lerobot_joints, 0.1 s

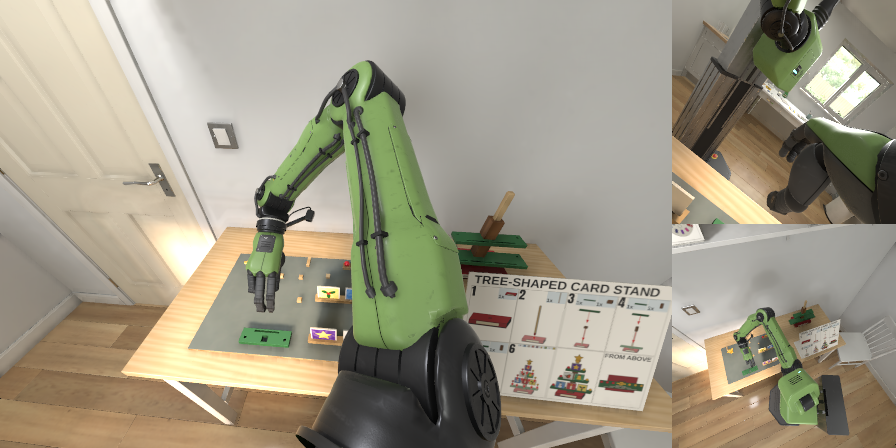R joints -41 131 105 69 38, 358 -253 226, -7 31 -95, -46 83 31, 51, tips 15 14 124, 24 80 125, 7 80 126, -10 40 66. Torso joints 673. Base. Head -60 39. Camera 93 -75 660, 39 -68 -63, -87 -49 0
{"j1.pos": -40.8, "j2.pos": 131.2, "j3.pos": 104.5, "j4.pos": 68.6, "j5.pos": 38.4, "grip.pos": 53, "thumb_x.pos": 15.0, "thumb_y.pos": 13.9, "thumb_z.pos": 124.3, "index_x.pos": 23.5, "index_y.pos": 79.7, "index_z.pos": 125.2, "middle_x.pos": 6.8, "middle_y.pos": 80.1, "middle_z.pos": 125.6, "ring_x.pos": -9.8, "ring_y.pos": 40.2, "ring_z.pos": 66.0, "t1.pos": 672.8, "forward.pos": 0.0, "left.pos": 0.0, "turn_left.pos": 0.0, "pan.pos": -60.3, "tilt.pos": 38.8}

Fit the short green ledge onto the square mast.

{"j1.pos": -41.4, "j2.pos": 131.3, "j3.pos": 104.3, "j4.pos": 68.5, "j5.pos": 38.0, "grip.pos": 54, "thumb_x.pos": 15.0, "thumb_y.pos": 13.9, "thumb_z.pos": 124.3, "index_x.pos": 23.5, "index_y.pos": 79.9, "index_z.pos": 125.2, "middle_x.pos": 6.8, "middle_y.pos": 80.2, "middle_z.pos": 125.6, "ring_x.pos": -9.9, "ring_y.pos": 40.2, "ring_z.pos": 66.1, "t1.pos": 672.7, "forward.pos": -0.1, "left.pos": 0.0, "turn_left.pos": 0.0, "pan.pos": -60.2, "tilt.pos": 38.8}
